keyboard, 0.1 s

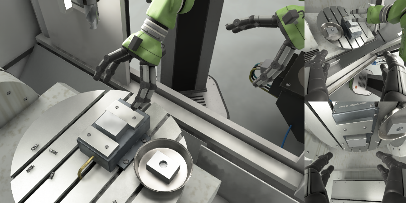R -73 567 491, -50 70 -52, 73 2 -68, 103, tips 19 -61 147, 18 58 147, -18 65 146, -18 -64 147. L 224 488 535, -72 69 1, -34 -36 87, 126, tips 18 74 147, 18 -74 147, -18 -74 147, -18 74 147. Camera 742, 1 78 63, 100 -1 0

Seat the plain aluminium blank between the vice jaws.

R> d6 r5 w6 i1 l2 x1
